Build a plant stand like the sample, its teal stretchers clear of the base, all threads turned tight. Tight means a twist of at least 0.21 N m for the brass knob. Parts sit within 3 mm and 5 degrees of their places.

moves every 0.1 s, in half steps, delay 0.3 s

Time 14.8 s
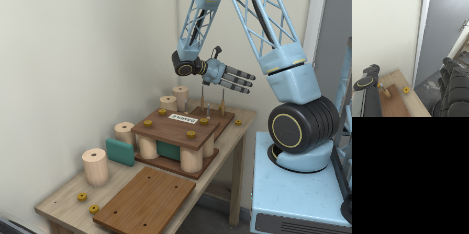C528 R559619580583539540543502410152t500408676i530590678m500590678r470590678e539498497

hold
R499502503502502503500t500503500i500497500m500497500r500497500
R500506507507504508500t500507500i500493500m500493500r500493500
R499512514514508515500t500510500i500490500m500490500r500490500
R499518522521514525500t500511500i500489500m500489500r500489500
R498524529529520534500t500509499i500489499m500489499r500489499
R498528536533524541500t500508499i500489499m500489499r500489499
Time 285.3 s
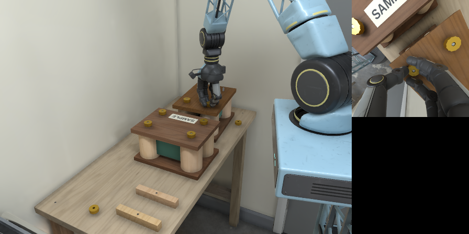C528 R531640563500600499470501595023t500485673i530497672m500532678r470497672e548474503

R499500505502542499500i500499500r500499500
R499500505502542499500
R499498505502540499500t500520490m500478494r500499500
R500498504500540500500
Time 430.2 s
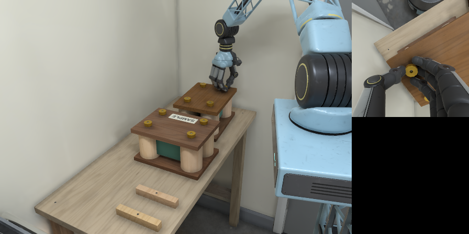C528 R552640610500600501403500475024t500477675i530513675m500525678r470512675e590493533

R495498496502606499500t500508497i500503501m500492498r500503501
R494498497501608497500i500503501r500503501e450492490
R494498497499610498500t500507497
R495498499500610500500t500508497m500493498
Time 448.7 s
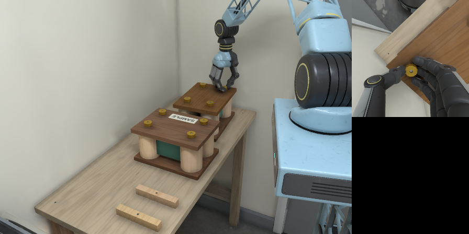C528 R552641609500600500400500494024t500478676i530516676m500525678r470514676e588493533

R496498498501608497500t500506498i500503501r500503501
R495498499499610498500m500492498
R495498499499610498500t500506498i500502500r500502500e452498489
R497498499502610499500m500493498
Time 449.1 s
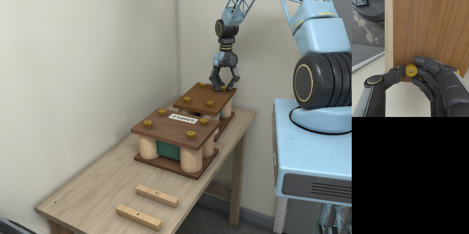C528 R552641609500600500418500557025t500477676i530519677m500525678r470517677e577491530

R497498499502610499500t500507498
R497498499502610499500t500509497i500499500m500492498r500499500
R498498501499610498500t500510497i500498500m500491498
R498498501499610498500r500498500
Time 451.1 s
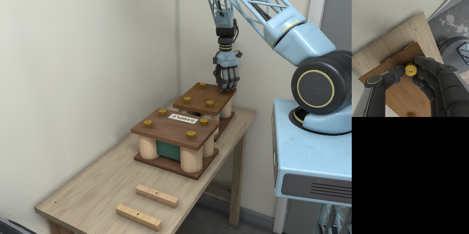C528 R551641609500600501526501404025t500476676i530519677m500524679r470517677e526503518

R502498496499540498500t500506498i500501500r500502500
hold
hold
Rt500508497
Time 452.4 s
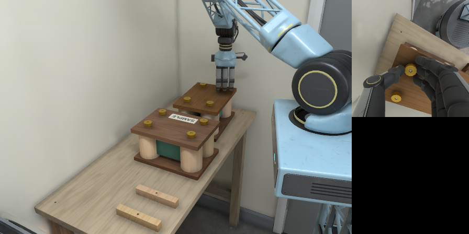C528 R552640609500600501514501401030t500473676i530522677m500527679r470520677e523506518

R501500497500400500500t500497500m500501500r500506501
R500498500501400502500
R499500498499400503500t500501500
R502500499498400501500
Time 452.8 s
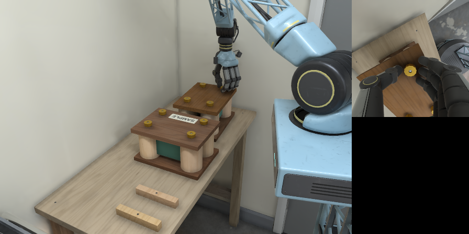C528 R552640609500600500575500434041t500466676i530529678m500531678r470528678e531500520

R502500499500398500500
R500498500501398502500
R499498498499398503500
R499500498498396501500e555484514
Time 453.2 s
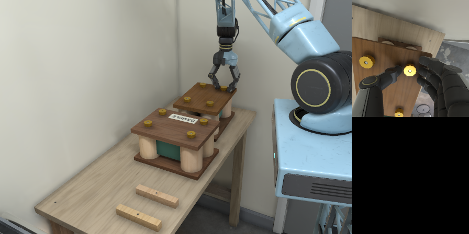C528 R552641609500600500600500491040t500467676i530529678m500531678r470529678e541496522

R500500500498394501500
R500500500500394500500
R502500499501394502500
R499500498499392503500
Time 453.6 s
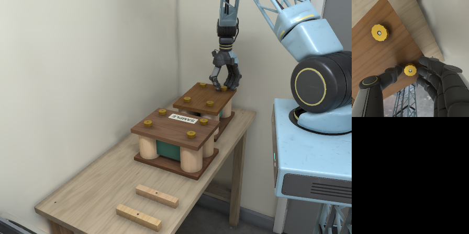C528 R551640609500600499580500560040t500467676i530529678m500531678r470529678e551492525

R502500499498392501500
R500500500498392501500
R497500499498392501500
R499498498498392501500
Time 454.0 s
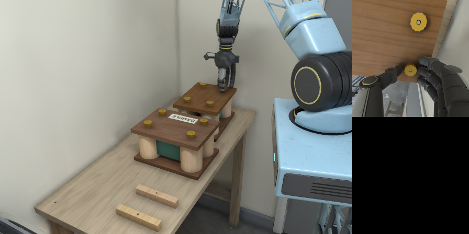C528 R552640609500600500516500599040t500467676i530529678m500531678r470529678e561491527

R502500499501398502500
R500500500501432502500
R502500499500472500500
hold
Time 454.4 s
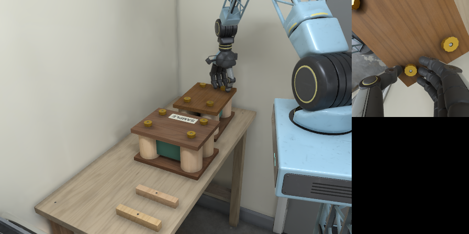C528 R551640609501600500443501582040t500467676i530529678m500531678r470529678e571490529

R499500498
Rt500502500i500499500m500498500r500499500
Rt500505500i500495500m500494500r500496500
R499502498500502500500t500505500
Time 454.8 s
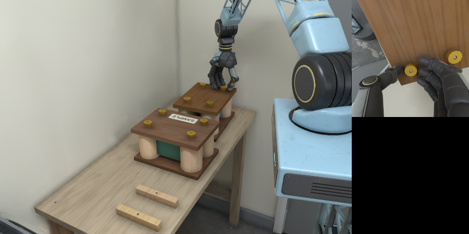C528 R552640609501600500434501575040t500467676i530529678m500530678r470529678e573490529

R501502497t500505500i500495500m500494500r500496500
R501500497500504500500t500505500i500495500m500494500r500496500
Rt500505500i500495500m500499500r500496500
R501500497t500505500i500495500r500496500
R502500496500502500500t500505500i500495500r500496500
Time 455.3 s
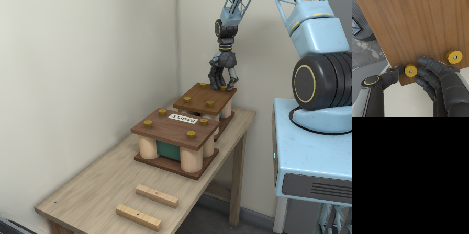C528 R552641609501600500434500575030t500472676i530524678m500526679r470525678e572490529

R502500496500506500500t500502500i500495500r500496500
R501500497500518500500t500499500i500495500r500496500
R499500498500530500500i500495500r500496500
R498500497500538500500i500495500r500496500
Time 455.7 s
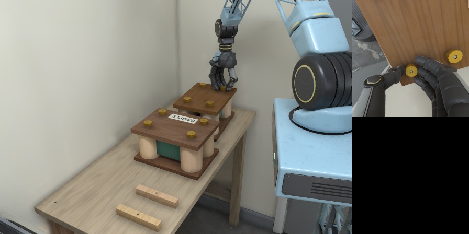C528 R552640608500600500437500577027t500477676i530518678m500528679r470520678e572490529

R500500496500540500500i500495500r500496500
R499500498500540500500i500495500r500496500
R500500500499542498500i500495500m500497499r500495500e487502498
R500500500499542498500i500495500r500495500
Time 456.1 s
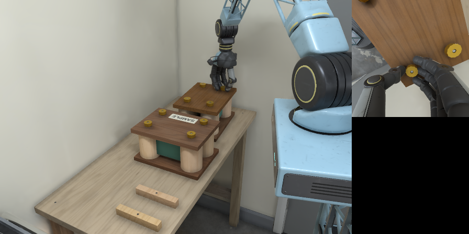C528 R551640608500600500454500589029t500476676i530513678m500528679r470516678e569490528

R502500499500540500500i500497500r500495500
R501500497500540500500m500497499r500495500
R499500498500540500500t500504499i500498499m500496499r500499500
R497500499500542500500t500515495i500493497m500490497r500495497
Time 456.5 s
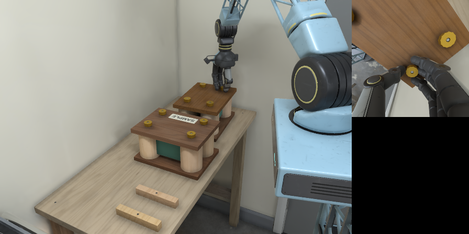C528 R551640608500600499481501598029t500476676i530508678m500529679r470511678e566490528

R500500500500542500500t500524490i500488494m500484495r500491495
R500500500499540498500t500525488i500488494m500482494r500489494
R501500502501540497500i500491496m500480494r500491496
R502500503502542499500t500522490m500479494
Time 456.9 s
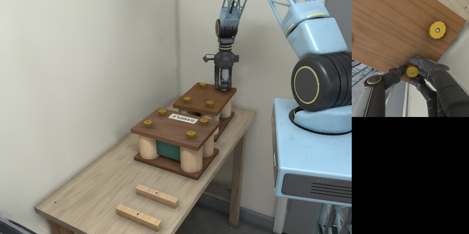C528 R551641608499600499513501599025t500480675i530501676m500529679r470505676e562490527

R502498503500542500500r500498500
R502498503498540501500m500478494
R502498503499540498500i500499500
R502498503499542498500
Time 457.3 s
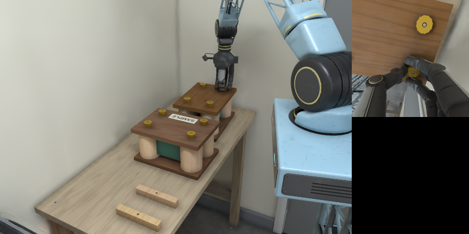C528 R550641608500600500538500593024t500482674i530493672m500530678r470497672e558491526

R502498503500542500500
R505498504500540500500
R505498504500540500500i500499500m500476493r500499500
R505498504500542500500
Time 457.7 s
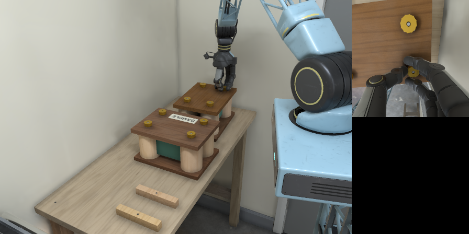C528 R550641608500600500562500578024t500483674i530492672m500530679r470497672e553492525

R505498504498542501500
R504498502498542501500
R504498502500540500500
R505498501500540500500
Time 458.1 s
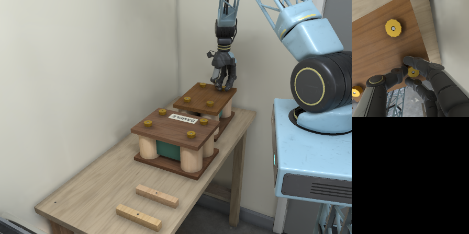C528 R549641609500600500584500555024t500482674i530491672m500530679r470496672e549493524

R504498502500542500500
R505498501500542500500
R505498501500542500500
R505498501500542500500
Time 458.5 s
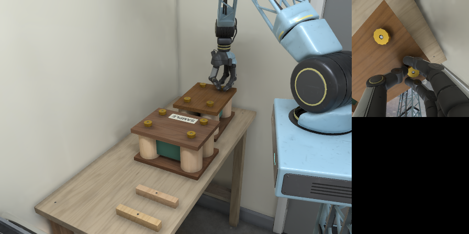C528 R549641609499600500595500532024t500482674i530491672m500530679r470496672e545494523

R505498501498540501500
R504498500498532501500
R505498497500522500500
R504498495500516500500
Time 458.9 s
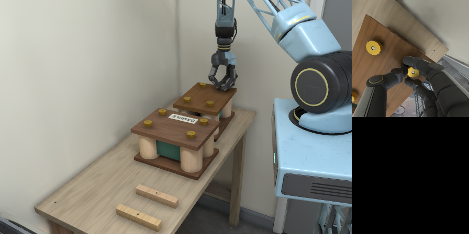C528 R550641610499600501600501501023t500483674i530491672m500530679r470496672e542496523

R503498494499514498500
R503498494497514499500
R503498494498516501500
R504498495500524500500
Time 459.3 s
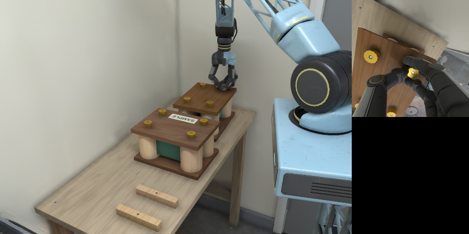C528 R550641610500600501599500488022t500484674i530491672m500530679r470496672e540497522

R504498495500532500500
R501498495500530500500
R503498494498522501500i500499500m500475492r500499500
R501498495498518501500
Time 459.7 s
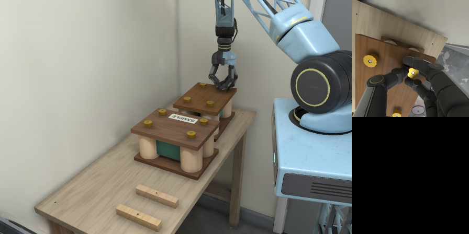C528 R550641611500600501597500476022t500484674i530491672m500530679r470496672e538498522

R501498495500516500500
R500498493500514500500
R500498493499514498500
R500498493497514499500
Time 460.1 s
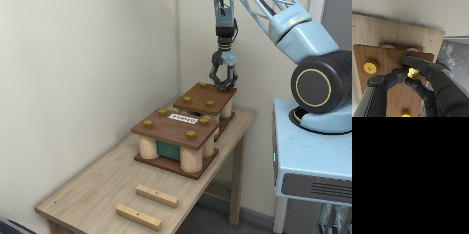C528 R550641611499600501592501460022t500484674i530491672m500530679r470495672e537498522

R499498498500498500500
hold
hold
hold
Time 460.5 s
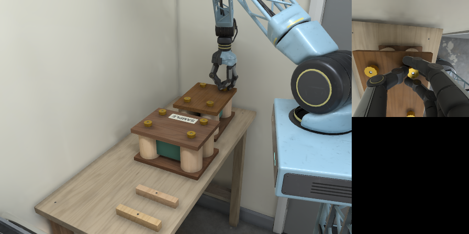C528 R551641611500600501589500455022t500485674i530490672m500530679r470495672e535499522

hold
R501498497500510500500
R502498499500520500500
R502498499500524500500
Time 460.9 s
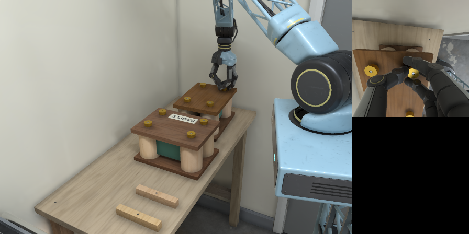C528 R550641611500600501590501457022t500485674i530490672m500530679r470495672e536499522

R499498498500524500500t500518492m500474491
R499498498500526500500t500518492m500473491r500499499
R499498498501526502500
R499498498499526503500
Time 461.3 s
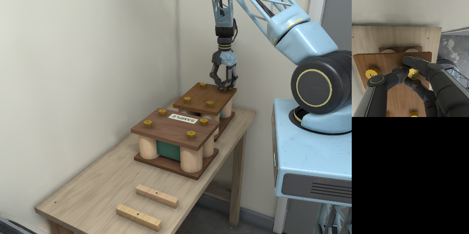C528 R551641612500600501583501445021t500485674i530490672m500530679r470495672e534500521

R499498498498526501500
hold
R495498496500508500500m500471490r500500501
R495498496
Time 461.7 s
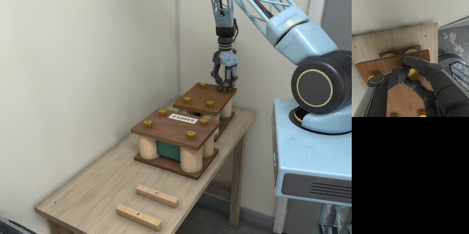C528 R551641612499600501574501433021t500486674i530490672m500530679r470494671e532501521

hold
Rt500513495m500479494
Rt500504498m500492498
R495496496t500499500m500501500r500501500
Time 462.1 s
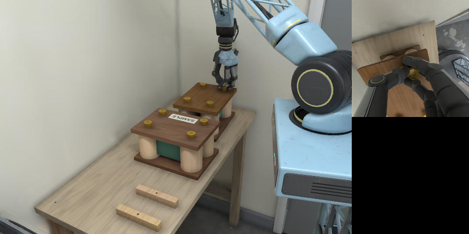C528 R552640612500600502570501429021t500486674i530490672m500531680r470494672e532501521

R495492496i500501500
R494488494t500499500i500502500r500502500
R494484494t500499500m500499499r500502500
R496484493t500497500i500504500m500501499r500504500
R498488492t500492501i500512503m500504499r500512503
R498492489t500487501i500519504m500507499r500519504
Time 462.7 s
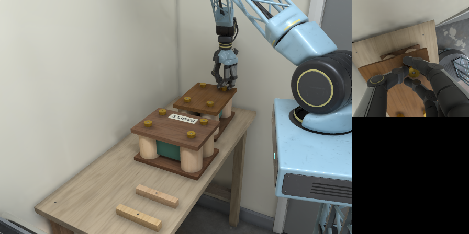C528 R551638611500600501570501429025t500485674i530492672m500534680r470495672e532500520

Rt500485502i500526505m500508499r500527505
Rt500486501i500528504m500507499
Ri500521503m500504500r500519503
Rt500495500i500514501m500501499r500511501
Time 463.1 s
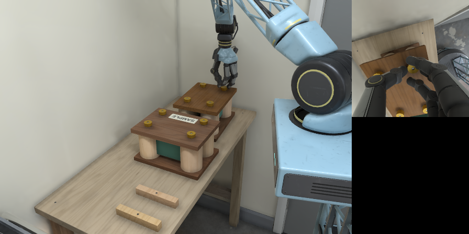C528 R550637610500600501570501429037t500477675i530504674m500538679r470508675e531498518

Rt500499501m500498500
R504500495t500501500i500504500r500503500
R508500493t500501500m500497500
Rm500497500
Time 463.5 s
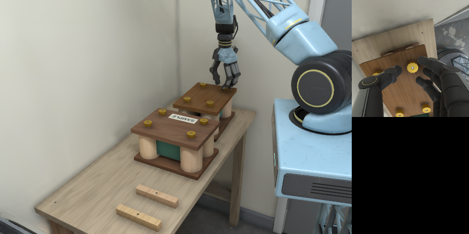C528 R550637610500600501570501429053t500466676i530529678m500542678r470529678e531498518

Rm500497500
Rm500497500
Rm500497500
Ri500499500m500499500
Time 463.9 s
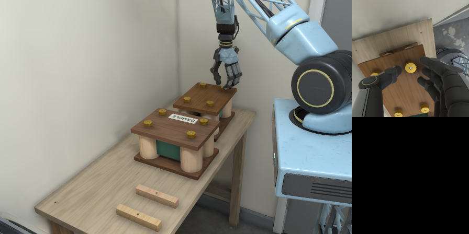C528 R551637609500600501570501429049t500467676i530531678m500539678r470531678e532497518

R500504500500496500500m500496500
R500508500500494500500m500495500
R500512500498492501500m500495500
R500512500498492501500t500502500m500500499r500499500
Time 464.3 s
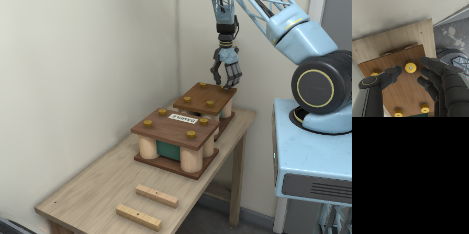C528 R551637609500600501571501429046t500467676i530531678m500536678r470531678e532498518

R500512500500492500500t500505499i500498500m500500499r500498500
R500510500500486500500t500501500i500500501m500498500r500499500
R501506497500454500500r500501500
R502502499500420500500i500501500r500501500
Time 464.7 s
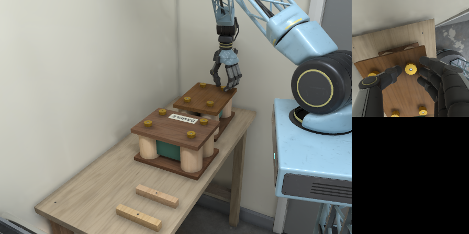C528 R551640609499600501575501434041t500469676i530530678m500533677r470530678e533499520

R500500500498400501500
R500500500498396501500t500499500
R500500500500396500500
R502498499500398500500
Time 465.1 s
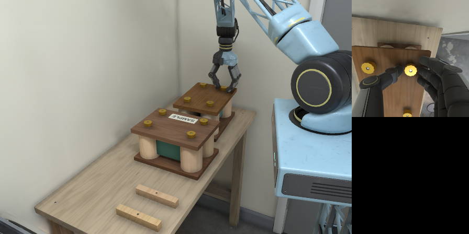C528 R551640609500600500597500475039t500468676i530530678m500531678r470530678e539497522

R499498498498416501500
R500500500498454501500
R500500500
hold
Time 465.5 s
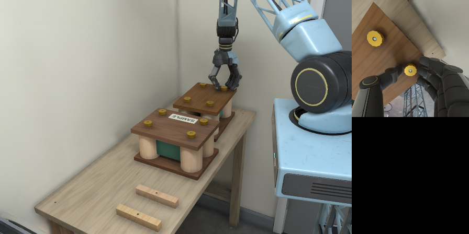C528 R551640609500600499588500547039t500468676i530530678m500530678r470530678e547493524

hold
R500502500501512502500t500503500i500497500m500497500r500497500
R499502498500524500500t500505500i500495500m500495500r500495500
R498502497500532500500
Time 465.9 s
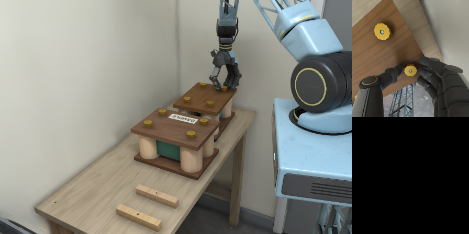C528 R551640609500600499588500548039t500468676i530530678m500530678r470530678e548493524

R496500498500530500500t500505500i500495500m500495500r500496500
R497500499500520500500t500504500i500495500m500500501r500496500
R497500499500510500500t500504500i500495500m500499500r500496500
Rt500504500i500495500m500500499r500496500
